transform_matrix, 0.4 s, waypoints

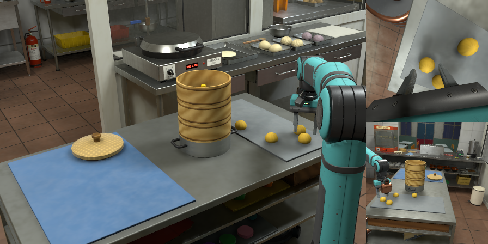R 448 -365 57, 0 0 -100, 83 55 0, 55. Base. Camera -434 774 736, 75 -52 -42, -59 -81 -4
matrix: -0.551 0.835 -0.002 0.448 0.835 0.551 0.001 -0.365 0.002 -0.001 -1.000 0.057; gripper: 0.055
base: 0.000 0.000 0.000

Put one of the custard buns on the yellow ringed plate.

matrix: -0.551 0.835 -0.004 0.447 0.835 0.551 0.002 -0.365 0.004 -0.002 -1.000 0.024; gripper: 0.049
